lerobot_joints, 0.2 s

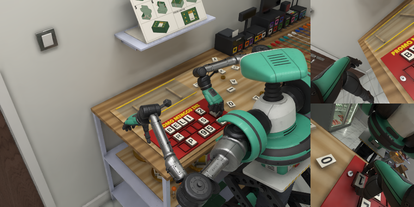R joints 108 24 -95 96 129 -98 -107, 380 -26 878, 0 1 -100, -100 0 0, 26, tips 15 19 124, 15 74 125, 6 45 63, -10 43 56, -22 42 51. L joints 104 108 -70 126 90 -71 20, 419 414 981, -1 0 -100, -100 0 1, 96, tips 15 12 123, 21 -106 124, 4 -106 125, -13 -107 122, -28 -104 102. Torso joints 163. Base. Camera -390 949 1898, 62 -48 -62, -64 -77 -5
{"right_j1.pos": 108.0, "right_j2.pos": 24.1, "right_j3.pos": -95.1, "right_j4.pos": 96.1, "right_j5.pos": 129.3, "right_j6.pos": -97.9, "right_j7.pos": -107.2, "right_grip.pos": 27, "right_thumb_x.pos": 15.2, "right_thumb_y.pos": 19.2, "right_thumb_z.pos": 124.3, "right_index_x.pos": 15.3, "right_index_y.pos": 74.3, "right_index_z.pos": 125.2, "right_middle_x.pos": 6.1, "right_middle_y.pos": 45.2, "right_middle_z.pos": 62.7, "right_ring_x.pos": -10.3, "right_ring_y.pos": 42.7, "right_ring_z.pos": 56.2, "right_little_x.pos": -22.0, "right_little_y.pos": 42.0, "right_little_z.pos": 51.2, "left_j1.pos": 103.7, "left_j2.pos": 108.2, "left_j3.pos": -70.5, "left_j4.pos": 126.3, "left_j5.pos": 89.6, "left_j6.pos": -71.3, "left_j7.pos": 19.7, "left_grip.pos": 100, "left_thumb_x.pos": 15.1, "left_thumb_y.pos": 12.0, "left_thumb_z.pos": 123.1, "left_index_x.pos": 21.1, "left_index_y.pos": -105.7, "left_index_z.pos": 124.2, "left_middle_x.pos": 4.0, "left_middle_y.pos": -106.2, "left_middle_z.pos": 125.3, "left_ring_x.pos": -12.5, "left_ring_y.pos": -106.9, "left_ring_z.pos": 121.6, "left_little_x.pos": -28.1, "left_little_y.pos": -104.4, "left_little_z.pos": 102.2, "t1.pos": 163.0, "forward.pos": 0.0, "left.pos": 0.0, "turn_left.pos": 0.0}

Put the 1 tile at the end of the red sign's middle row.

{"right_j1.pos": 107.8, "right_j2.pos": 24.0, "right_j3.pos": -95.1, "right_j4.pos": 96.0, "right_j5.pos": 129.1, "right_j6.pos": -97.8, "right_j7.pos": -107.3, "right_grip.pos": 27, "right_thumb_x.pos": 15.3, "right_thumb_y.pos": 18.8, "right_thumb_z.pos": 124.1, "right_index_x.pos": 14.5, "right_index_y.pos": 74.8, "right_index_z.pos": 125.0, "right_middle_x.pos": 6.1, "right_middle_y.pos": 44.5, "right_middle_z.pos": 62.5, "right_ring_x.pos": -10.6, "right_ring_y.pos": 42.3, "right_ring_z.pos": 55.6, "right_little_x.pos": -21.4, "right_little_y.pos": 41.2, "right_little_z.pos": 51.0, "left_j1.pos": 103.6, "left_j2.pos": 108.2, "left_j3.pos": -70.5, "left_j4.pos": 126.3, "left_j5.pos": 89.6, "left_j6.pos": -71.3, "left_j7.pos": 19.7, "left_grip.pos": 100, "left_thumb_x.pos": 15.1, "left_thumb_y.pos": 12.0, "left_thumb_z.pos": 123.1, "left_index_x.pos": 21.1, "left_index_y.pos": -105.7, "left_index_z.pos": 124.2, "left_middle_x.pos": 4.0, "left_middle_y.pos": -106.2, "left_middle_z.pos": 125.3, "left_ring_x.pos": -12.5, "left_ring_y.pos": -106.9, "left_ring_z.pos": 121.6, "left_little_x.pos": -28.1, "left_little_y.pos": -104.4, "left_little_z.pos": 102.2, "t1.pos": 162.9, "forward.pos": 0.0, "left.pos": 0.0, "turn_left.pos": 0.0}
